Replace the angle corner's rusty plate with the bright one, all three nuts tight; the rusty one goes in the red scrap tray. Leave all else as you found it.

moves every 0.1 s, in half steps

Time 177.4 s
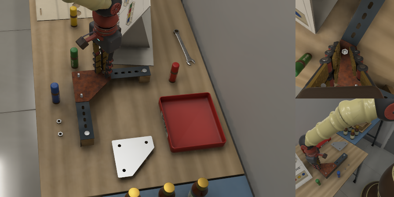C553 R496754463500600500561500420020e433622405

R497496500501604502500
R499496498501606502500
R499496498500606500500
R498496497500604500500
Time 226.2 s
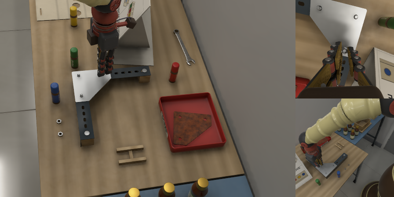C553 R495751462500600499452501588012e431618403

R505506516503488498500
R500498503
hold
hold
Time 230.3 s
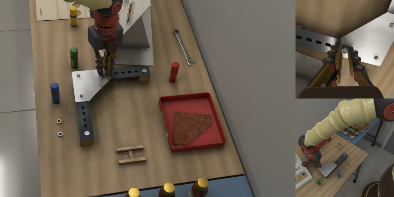C553 R496754463499600499409499458012e433622406

R499496498502604499500
R499496498500604500500
R499496498500602500500
R499496498500594500510
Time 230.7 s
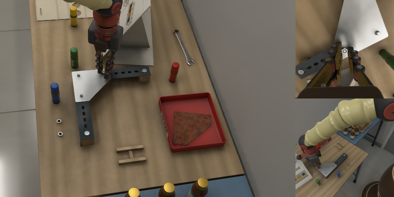C553 R496754463499600500403500525012e433622405

R499496498500560500508
hold
hold
hold
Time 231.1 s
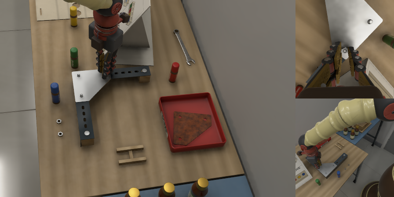C553 R496754463500600500418500558017e433622405

hold
R496496498502494499500
R496496498502456499500
R496496498500416500500
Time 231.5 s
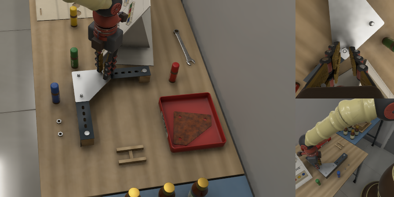C553 R496754463500600500411500546020e433622405

R499496498499398498500
R499496498499396498500
R497496500500396500500
R497496500500396500500
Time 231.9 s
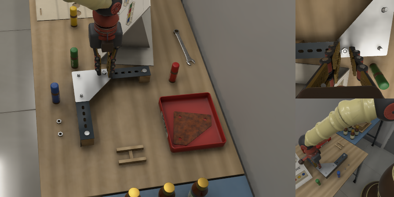C553 R496754463500600500405500470020e433622405

R498496497500394500500
R498496497500394500500
R499496498500396500500
R497496500500396500500
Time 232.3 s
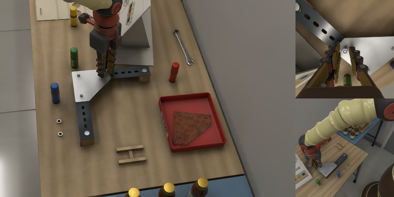C553 R496754463500600500455500411020e433622405

R497496500502396499500
R498496497502396499500
R498496497499394498500
R499496498499394498500
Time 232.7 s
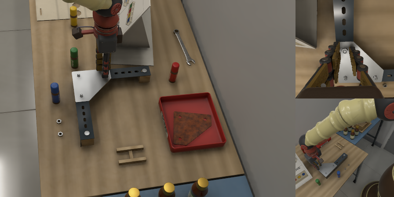C553 R496754463500600500533500405020e433622405

R497496500500396500500
R499496498500396500500
R499496498500396500500
R497496500500394500500
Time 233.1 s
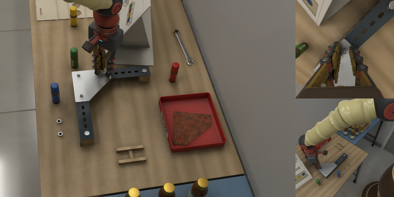C553 R496754463500600500586500448020e433622405

R496496498500394497500
R498496497500396497500
R499496498500396500500
R499496498500396500500
